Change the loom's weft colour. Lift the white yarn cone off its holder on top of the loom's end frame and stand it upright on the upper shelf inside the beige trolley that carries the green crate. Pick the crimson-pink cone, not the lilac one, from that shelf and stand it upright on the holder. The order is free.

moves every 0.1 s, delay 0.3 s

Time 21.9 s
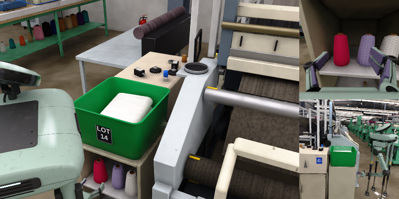C529 R418799542534496594594500466108e318759473

R500500508
hold
hold
R505502514499499501500
R509503528499498501500
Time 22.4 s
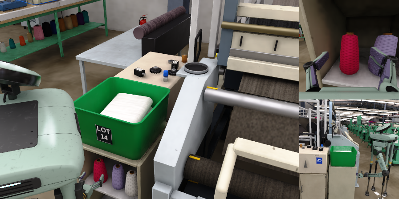C529 R415800555527496596596500473108e322761473

R510503535500498500500e518513508
R509503534e517512510
R509503530e515510508
R508503526e514508506
R506502522e512506506
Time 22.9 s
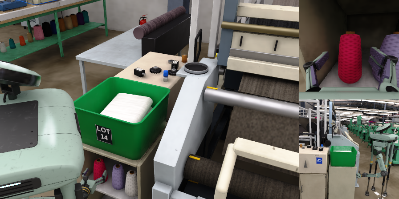C529 R418801567525497597597500475108e327765474

R505502517
R503501510
hold
hold
R499500500500500500460
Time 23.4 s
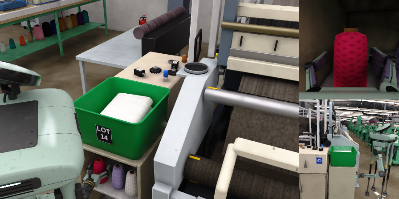C529 R422802579525497597597500475108e334769478

R500500500500500500460
R500500500500500500460
R500500500500500500460
R500500500500500500460
R500500500500500500464
hold
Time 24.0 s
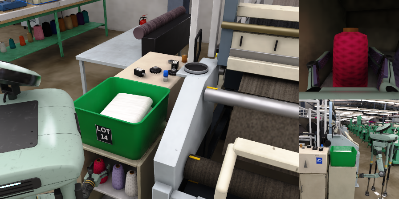C529 R422802579525497597597500475098e334769478

hold
hold
hold
hold
R500496500
